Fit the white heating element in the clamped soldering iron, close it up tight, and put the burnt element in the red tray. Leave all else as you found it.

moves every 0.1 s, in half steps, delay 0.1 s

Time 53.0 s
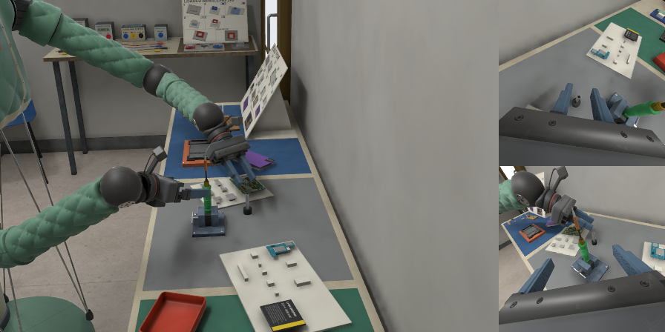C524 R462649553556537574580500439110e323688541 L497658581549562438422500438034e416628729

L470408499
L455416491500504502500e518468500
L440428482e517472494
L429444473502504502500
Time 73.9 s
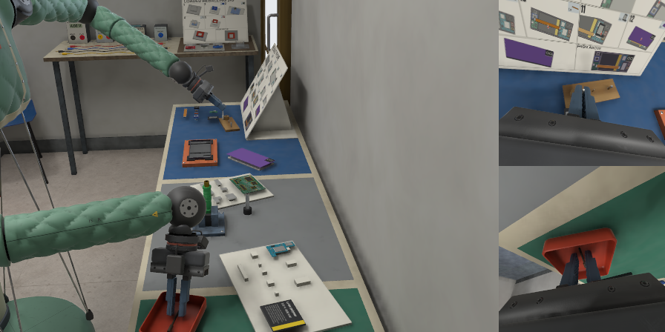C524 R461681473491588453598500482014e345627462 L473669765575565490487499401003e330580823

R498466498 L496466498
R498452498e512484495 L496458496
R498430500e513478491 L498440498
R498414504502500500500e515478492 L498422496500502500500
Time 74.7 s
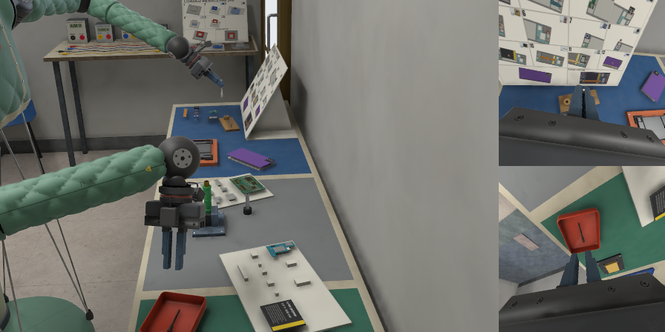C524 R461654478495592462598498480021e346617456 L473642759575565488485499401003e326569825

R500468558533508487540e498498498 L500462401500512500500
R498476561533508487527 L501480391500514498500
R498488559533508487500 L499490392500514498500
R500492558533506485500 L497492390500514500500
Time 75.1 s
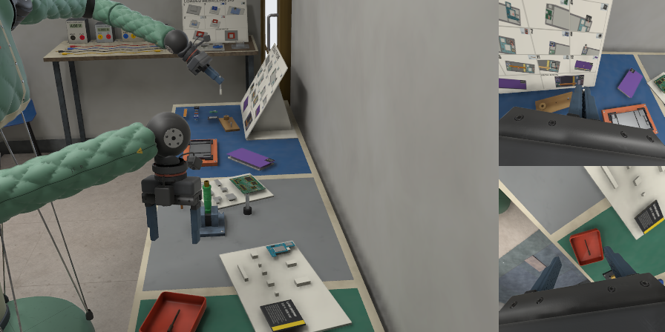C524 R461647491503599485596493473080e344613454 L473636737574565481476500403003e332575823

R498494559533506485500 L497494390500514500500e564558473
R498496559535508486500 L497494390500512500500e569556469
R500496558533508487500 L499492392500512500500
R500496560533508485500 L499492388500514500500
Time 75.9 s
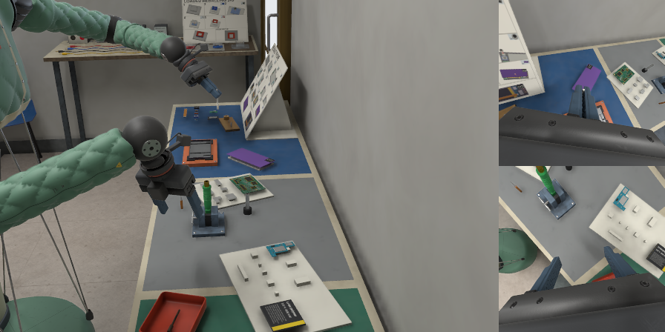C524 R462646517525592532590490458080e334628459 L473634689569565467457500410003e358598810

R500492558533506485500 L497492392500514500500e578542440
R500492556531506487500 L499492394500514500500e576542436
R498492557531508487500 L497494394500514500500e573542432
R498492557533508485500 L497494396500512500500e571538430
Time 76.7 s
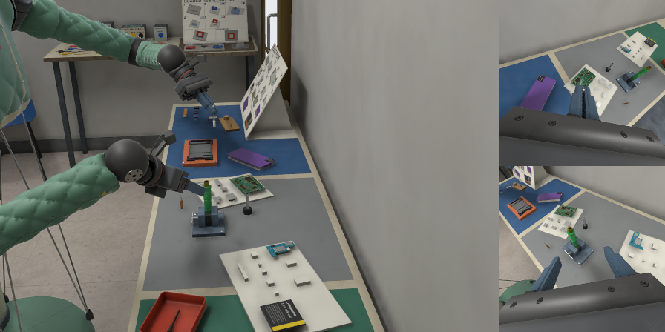C524 R462644541546562564584495445080e322652476 L473632643561565455441500419003e389615782

R498502555531508485500 L497492394498512500500e562522417
R497516549527506487500 L495494394498512500500e560518415
R499526530517504492500 L497494396500514500500
R500528516 L497492392500514498500
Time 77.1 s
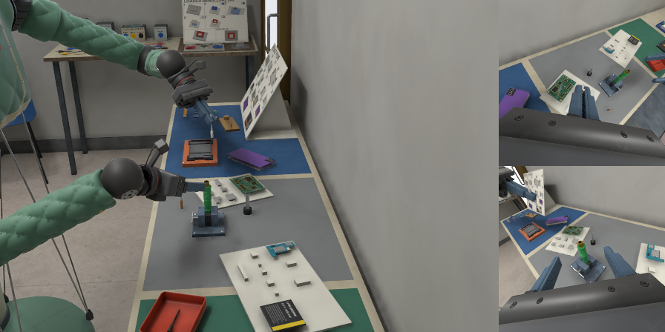C524 R462646553555539573580500440080e315665490 L473631617556565448432500427003e402620765

R498518504502500498500 L497492392500514498500
L497492394500514500500e549502409
R496496502500500500500 L497490396500512500500e547496409
L495492394500512500500e541500407
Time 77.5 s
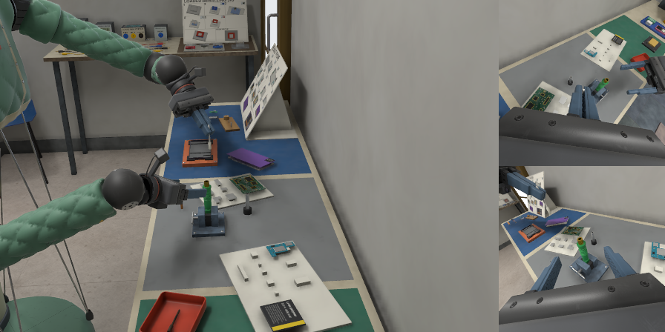C524 R463650553556537574580500440080e313668494 L473630592550565443425500434003e413622745

L495492396498512500500e537500408
L496496400498512500500
L496514420500512500500
R498496502 L498528440500508498500
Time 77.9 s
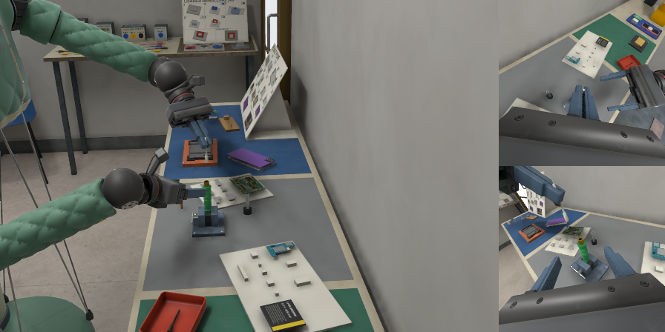C524 R463649554556537574580500440080e313668494 L472630572545565439420500440003e421622726

L499534470500504498500
L497530490
L496516502
hold
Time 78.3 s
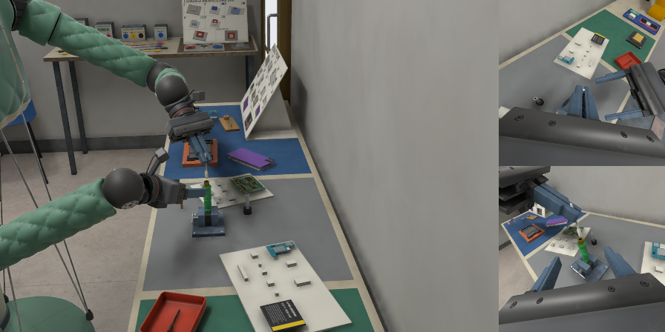C524 R463649554556537574580500440080e313668493 L472638563543565437417500444003e421625718

hold
hold
L498498502
hold
R498496504 L499498506
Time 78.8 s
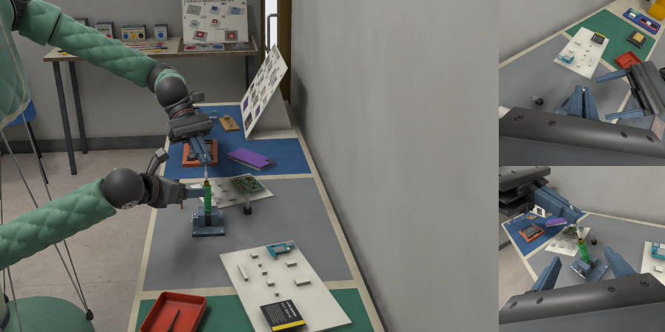C524 R463649553556537574580500440080e313668493 L472638563543565437417500444003e421625718

R499494506 L499498506
hold
hold
hold
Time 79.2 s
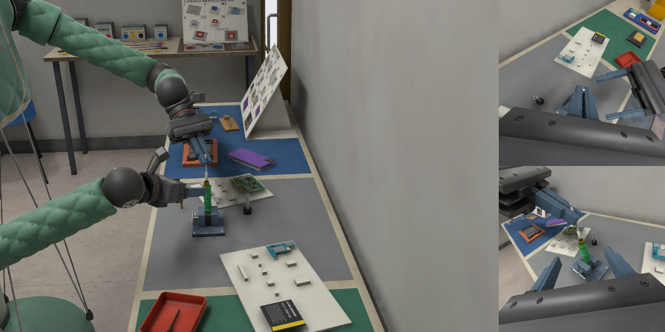C524 R463649554556537574580500440080e314668494 L472638564543565437417500444003e420625719

L496500502
L496504502
L496506502
L498504502
L498502502
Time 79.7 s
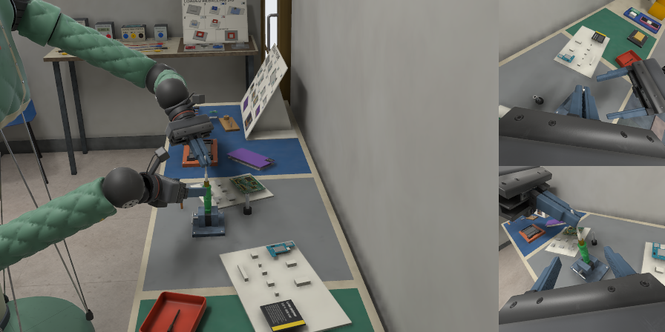C524 R463649554556537574580500440080e314668494 L472639564543565437417500444003e420626719

L498502502
L498502502
hold
hold
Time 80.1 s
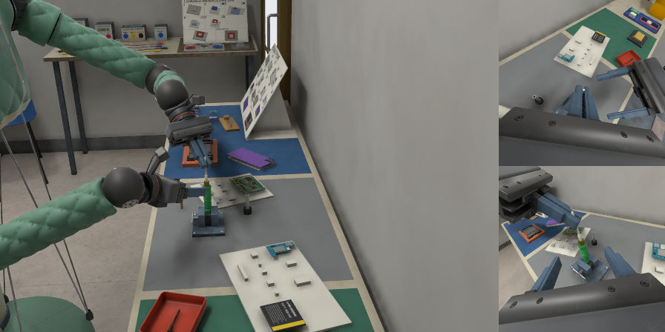C524 R463649554556537574580500440080e314668494 L472640564543565437417500444003e420627719

L498502502
hold
L498504502
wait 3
L498508502
L498512502
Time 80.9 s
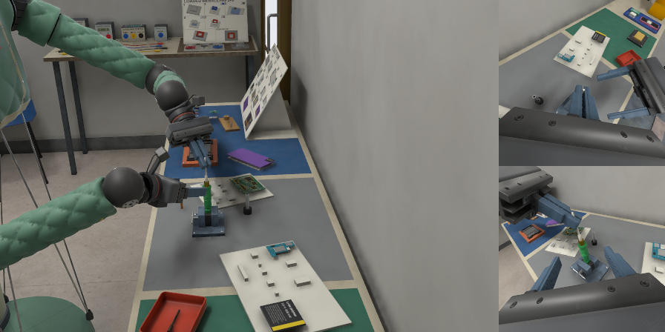C524 R463649554556537574580500440080e314668494 L472640564543564437417500444003e419627719

L498514502
L498516502
L500518502502500504500
L500518500
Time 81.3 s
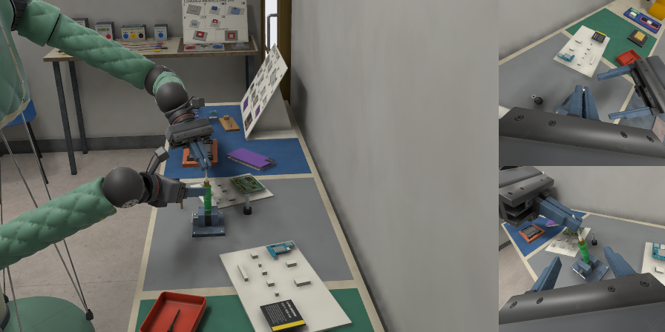C524 R463649554556537574580500440080e314668494 L472642564543564436417501444003e419628719

hold
hold
L498510502
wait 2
L498512502
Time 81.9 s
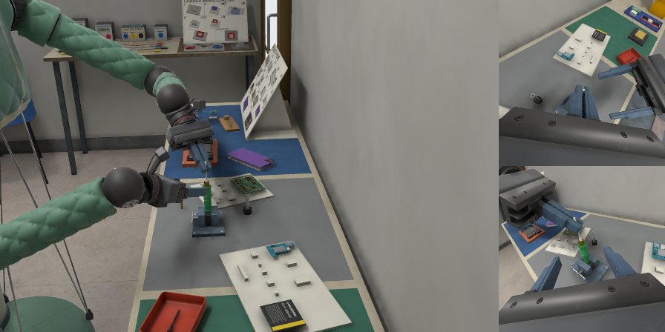C524 R463649554556537574580500440080e314668494 L472643563542565437417500444003e419628719

L500516500e503498494
hold
hold
hold
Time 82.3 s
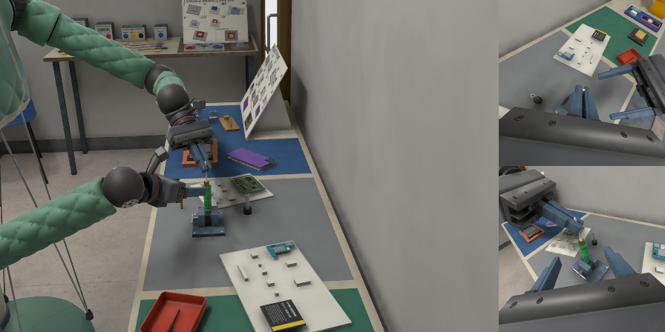C524 R463649554556537574580500440080e314668494 L472643563543565437417500444003e419627719

L498508502
L498502502500500500527
L498500502
hold
L496496502
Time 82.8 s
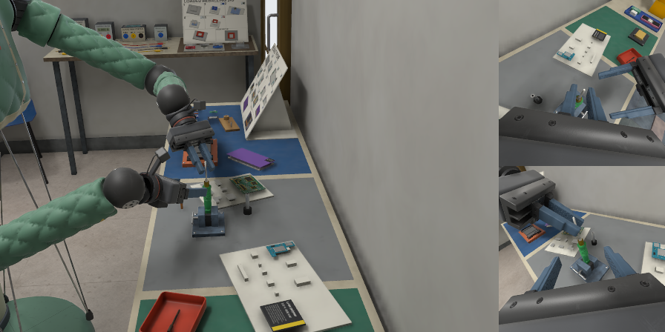C524 R463649554556537574580500440080e314668494 L472643563542565437417500444029e419628719

L494494505
L493490509
L489484515
L484476522
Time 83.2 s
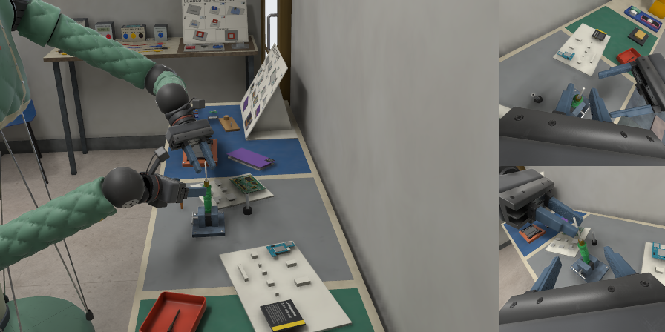C524 R463649554556537574580500440080e314668494 L472642564543565437417500444030e419627720

L481470526
L484472524
L488480517
L493490509
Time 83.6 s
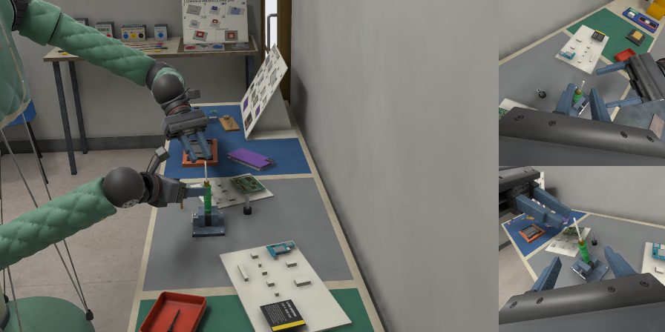C524 R463649554556537574580500440080e314668494 L469637569543565437417500444030e419626724

hold
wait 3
L496496502
hold
hold
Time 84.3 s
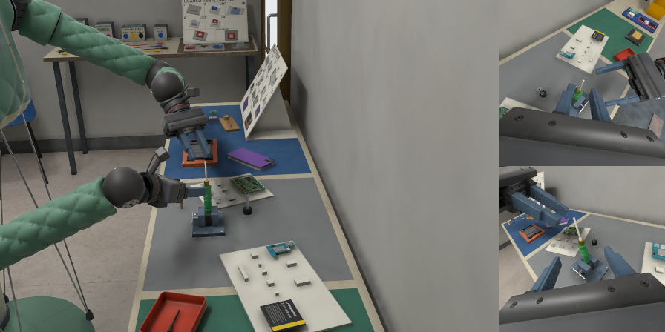C524 R463649554556537574580500440080e314668494 L468636570542565437417500444030e419625725

L498496500
hold
hold
L493486509
L488474517500500500487
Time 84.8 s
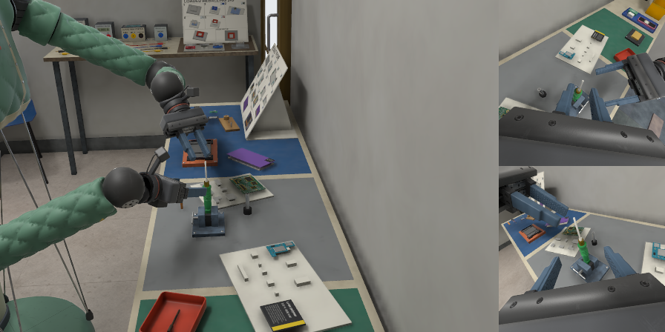C524 R463649554556537574580500440080e314668494 L468636569542565437417500444030e419625725

L473476535
L459488550
L452518559e472510557
L450548557500502500500
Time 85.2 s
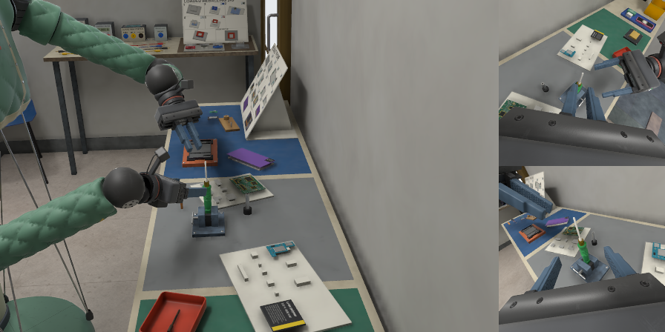C524 R463649554556537574580500440080e314668494 L463633576543565437417500444017e417625732

L451566553
L455568549500502500500
L460568544500502500500
L467568535500502500500e461522536
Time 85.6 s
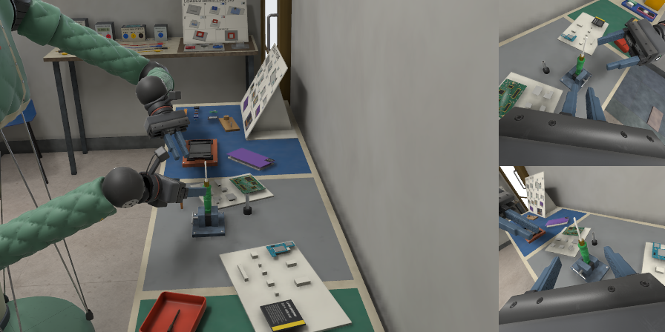C524 R463649554556537574580500440080e313668494 L453645588542565436416500445017e407631745

L475570527
L484566520
L489566513
L493560507
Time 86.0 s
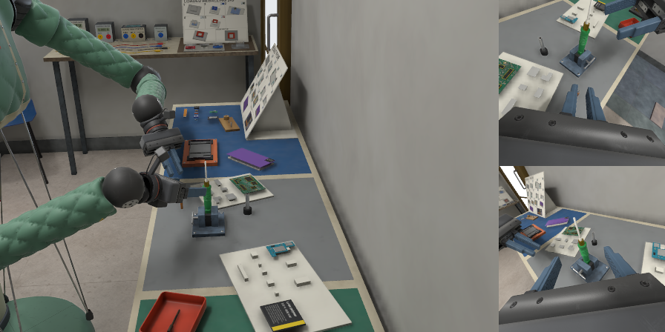C524 R463649554556537574580500440080e314668494 L448661594541565436416500446017e398637751

L496548504e490512499
L496532502e498504498
L498514502e500502498
L498504502e502502496
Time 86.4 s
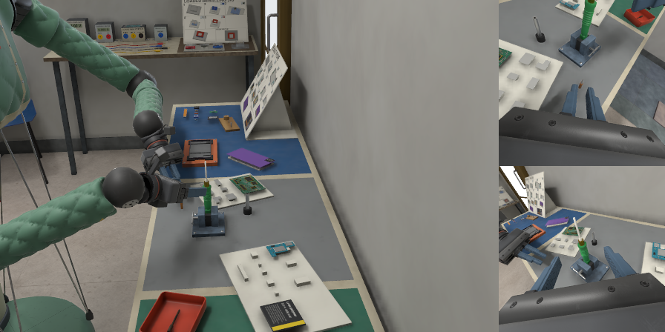C524 R463649554556537574580500440080e314668494 L447672594541565436416500446017e394641752

Le504498498
hold
L500498500
L505506491
L510516483
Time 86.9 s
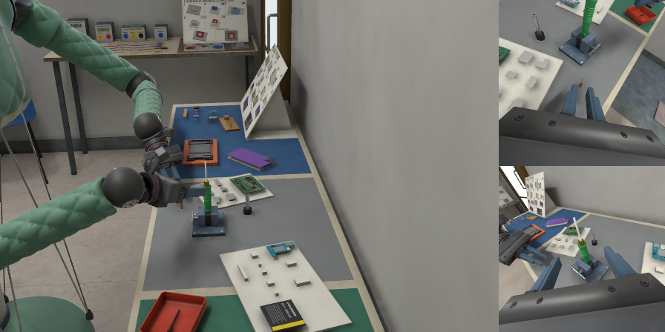C524 R463649554556537574580500440080e314668494 L447673595541565436416500446017e394641752

L513524474
L515526472
L512520481
L507510489
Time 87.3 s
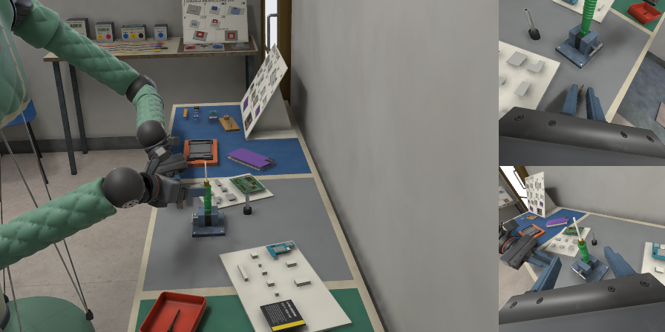C524 R463649554556537574580500440080e314668494 L450678589541565436416500446017e395644746

hold
hold
L498498502500502500483
hold
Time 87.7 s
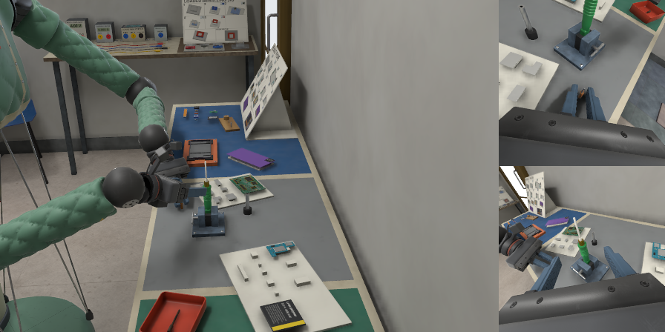C524 R463649554556537574580500440080e314668494 L451680588541565436416500446017e395645744

L498498502500500500500
hold
hold
hold
L498486500
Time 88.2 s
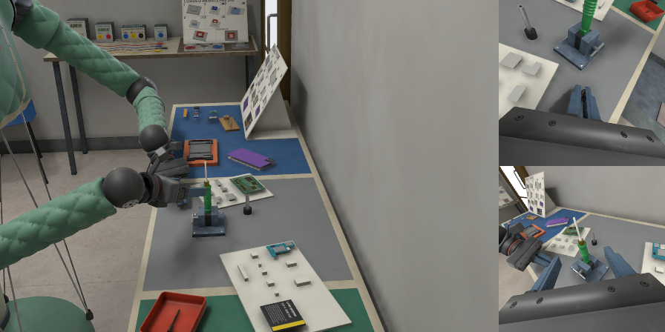C524 R463649554556537574580500440080e314668494 L452680588541565436416500446006e396644744

L498472500
L498448502
L498428502e526470501
L498412502e534462501
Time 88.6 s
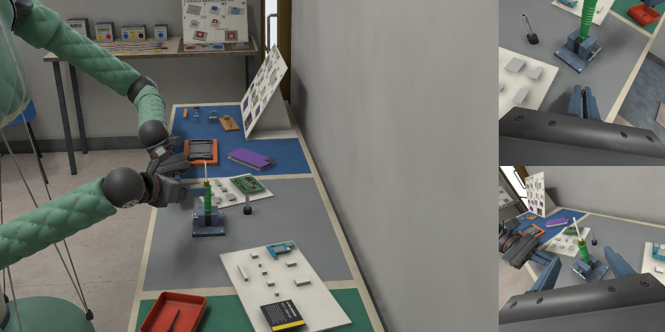C524 R463649554556537574580500440080e314668494 L451677587541565436416500446006e397643745

L498404502e536460498
L500398500e538458496
L500396498e537458492
L504398496e539456486
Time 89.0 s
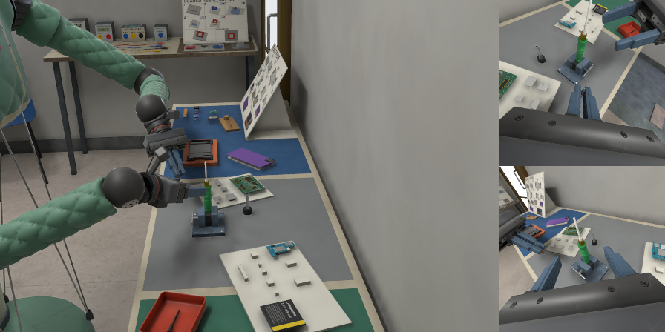C524 R463649554556537574580500440080e314668494 L452655588541565436416500446006e404634745

L509402489e542456478
L521408474e548456463
L534418460500498500500e551460447
L545438447e548468435
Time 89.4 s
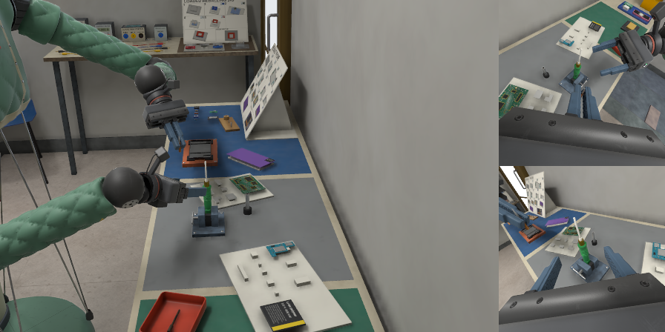C524 R463649554556537574580500440080e313668494 L454634584541565436416500446006e413625741

L554454436500498498500e543474425
L558474434500496498500e534482422
L556488436
L538514456
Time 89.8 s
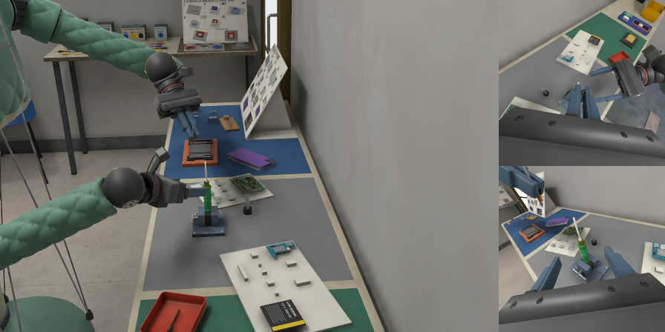C524 R463649554556537574580500440080e313668494 L466624570542565437417500445006e422619725

L518532480
L506536495
L498528502
L496514502
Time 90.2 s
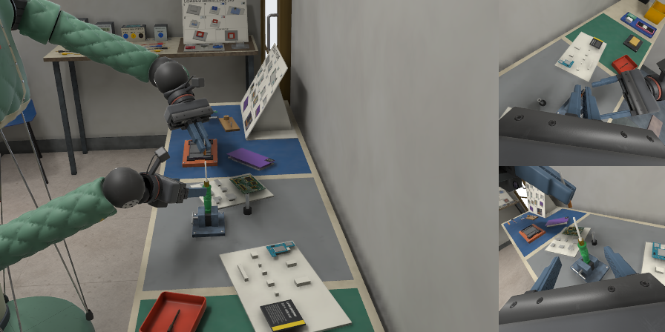C524 R463649554556537574580500440080e313668494 L472629564542565437417500444006e423621719

hold
L498498500
L498498502
hold
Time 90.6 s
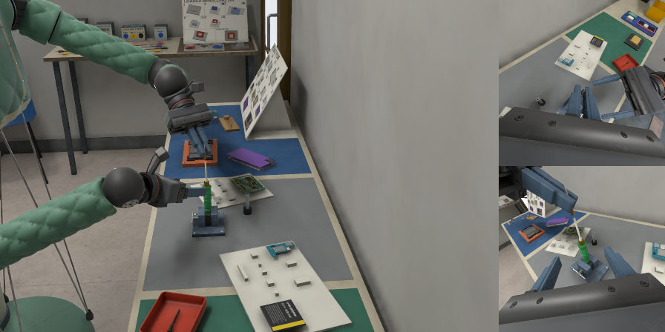C524 R463649554556537574580500440080e313668494 L472632563543565437417500444006e422622718

L498500502
L498504502
L498504502
L498504502
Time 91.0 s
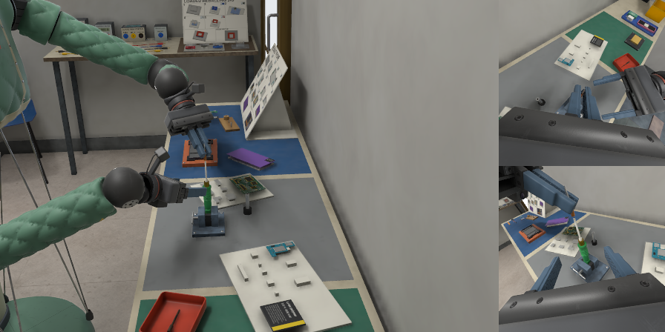C524 R463649554556537574580500440080e313668494 L472633563543565437417500444006e422622719

L498504502
L498502502
L498502502
hold
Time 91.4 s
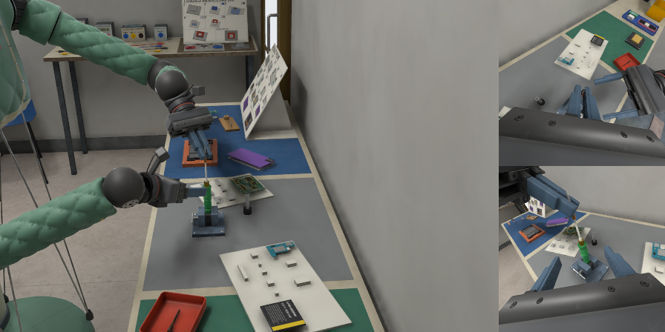C524 R463649554556537574580500440080e313668494 L472634563543565437417500444006e422623719

hold
hold
L498504502
L498510502
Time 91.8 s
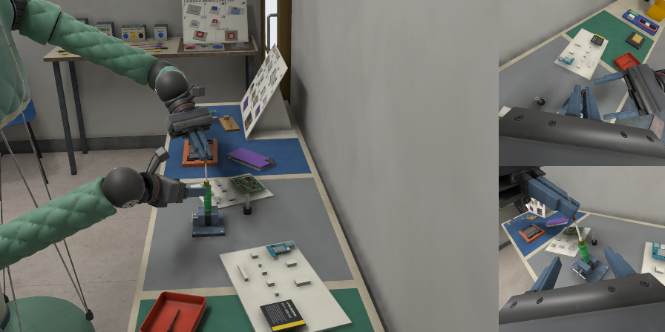C524 R463649554556537574580500440080e313668494 L472634563543565437417500444006e422623719

L496512502
L496514502
L498512502
L498508502
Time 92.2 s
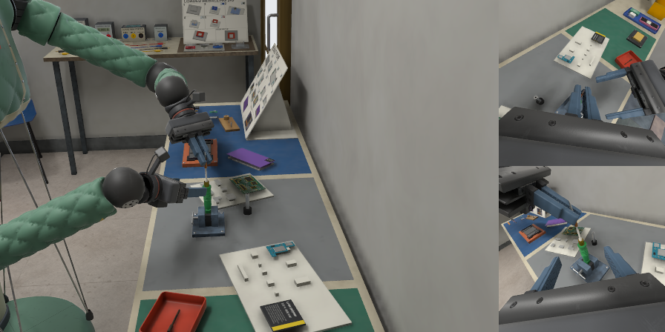C524 R463649554556537574580500440080e313668494 L472638564543565437417500444006e420625719

L498502502
L498498502498500500528
hold
hold
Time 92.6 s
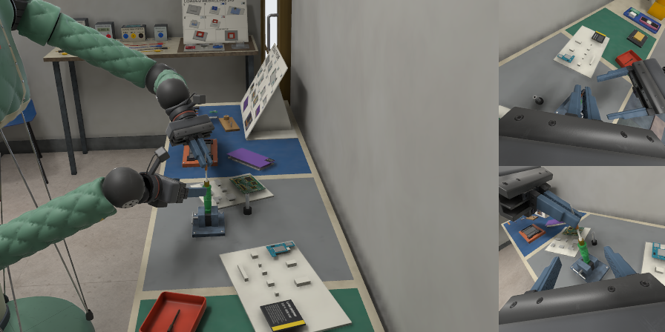C524 R463649554556537574580500440080e313668494 L472639564542565437417500444006e420626719

hold
L496496502
L489486511
L484476522e506486516
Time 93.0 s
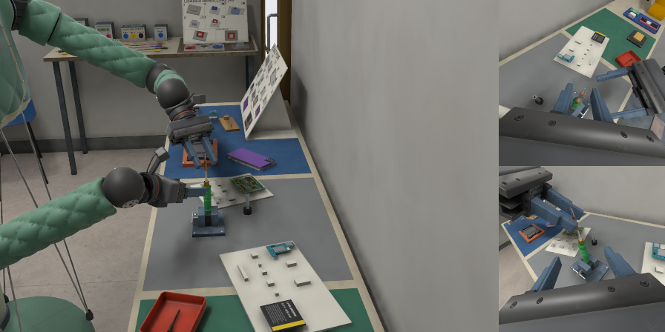C524 R463649554556537574580500440080e313668494 L472639564542565437417500444034e420626719

L481470528
L483472526
L488482517
hold
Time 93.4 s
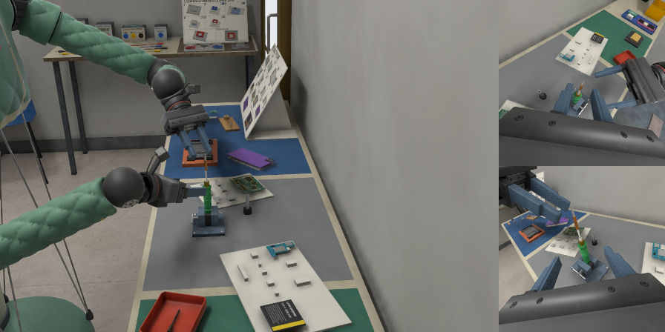C524 R463649554556537574580500440080e313668494 L469634569543565437417500444034e420624724

hold
L498498500
hold
hold
L493482511
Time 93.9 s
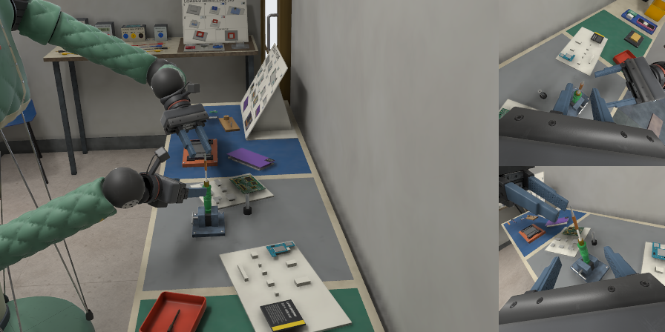C524 R463649554556537574580500440080e313668494 L469634569542565437417500444034e420623725

L492470519
L514480535500498500500
L539502548500496498500
L561528550498494498500
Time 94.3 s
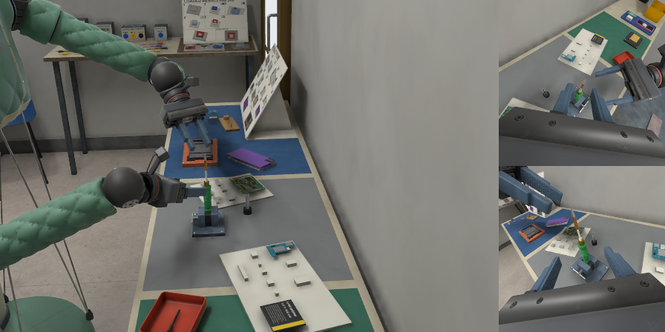C524 R463649554556537574580500440080e314668494 L469630573543565437417500444034e420622728

L569552543496494498500
L566566537498494498500e486516516
L558566532498496498500
L543568526498496498500
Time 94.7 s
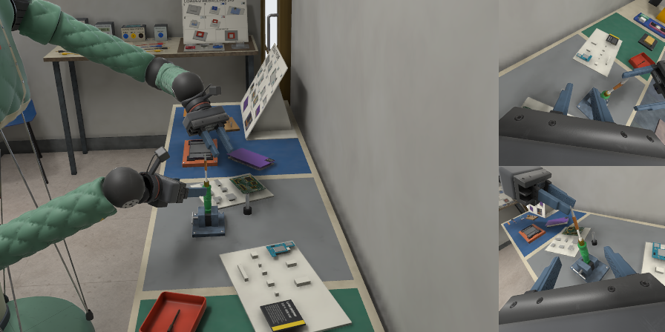C524 R463649554556537574580500440080e313668494 L484641582546563438420500440034e416624734

L530572521
L518572514
L511568509e487522489
L502556504e491518489
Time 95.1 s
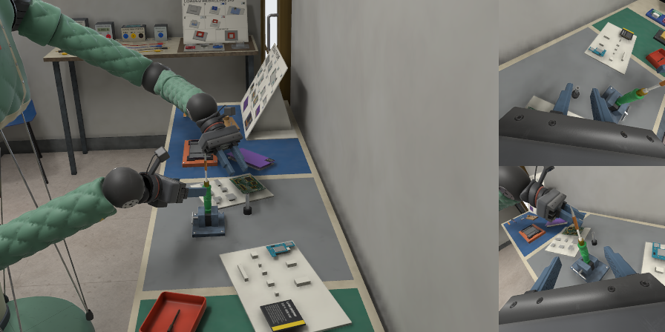C524 R463649554556537574580500440080e313668494 L492657587548563438421500439034e412630735

L500538502e495514488
L496522500e497510490
Le501502492
hold
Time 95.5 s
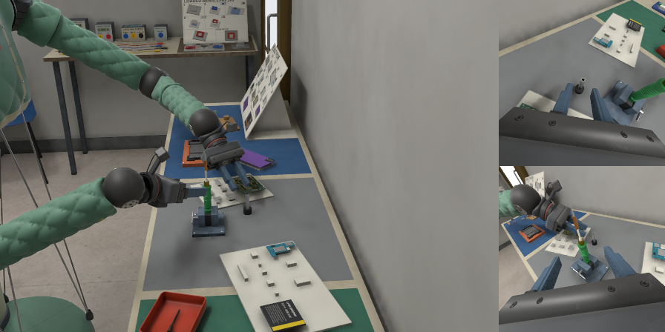C524 R463649554556537574580500440080e313668494 L493667587548563438421500439034e410633734

L498494502
hold
hold
L505506491
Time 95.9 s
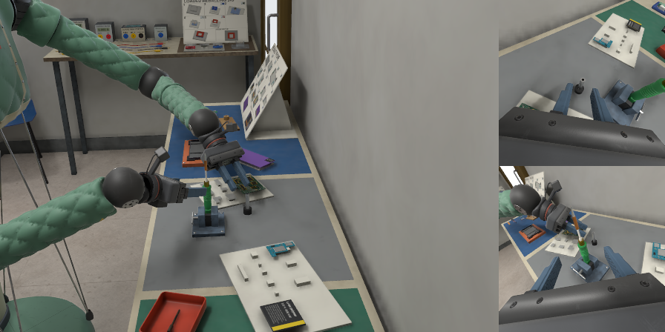C524 R463649554556537574580500440080e313668494 L492667587548563438421500439034e410633734

L514516482
L519524474
L522526476
L514518480
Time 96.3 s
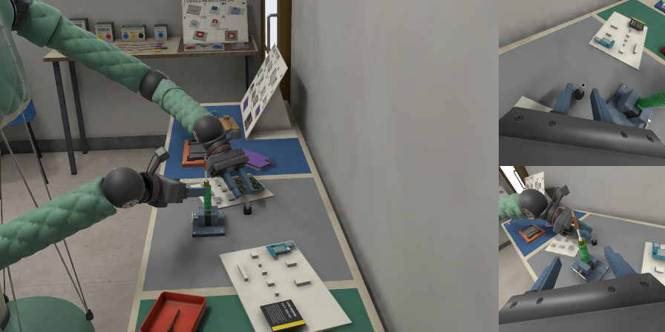C524 R463649554556537574580500440080e313668494 L496671582548563438421500439034e411634729

L507510491
L502500498
hold
hold
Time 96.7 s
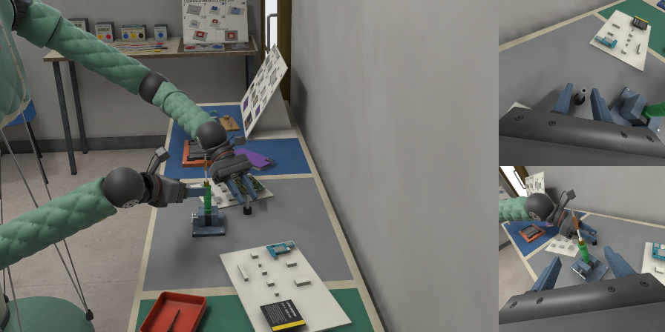C524 R463649554556537574580500440080e313668494 L498674580548562438421500439034e412635726

L498498500500500500466
hold
hold
hold
hold
